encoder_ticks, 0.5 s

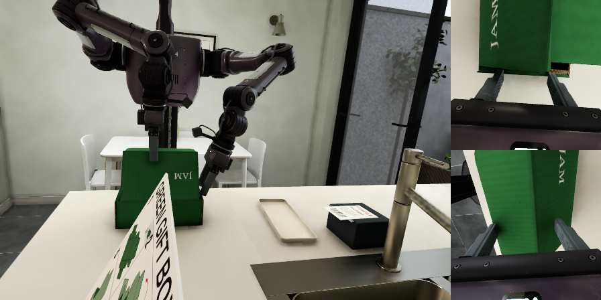R joints 110 7 -119 82 -69 31 74, 487 -19 192, -13 0 -99, 99 0 -13, 90. L joints 97 39 -123 93 -42 16 57, 507 121 87, 1 -38 -92, -100 1 -1, 69. Torso joints 887. Base. Camera 1302 9 388, -95 21 -22, 20 98 7
3304,2132,699,2985,1262,2397,2887,90,3150,2494,652,3111,1565,2232,2692,69,887,0,0,2048

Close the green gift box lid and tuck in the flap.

3259,2109,679,2941,1268,2412,2862,79,3142,2483,648,3101,1566,2230,2693,69,887,0,0,2048
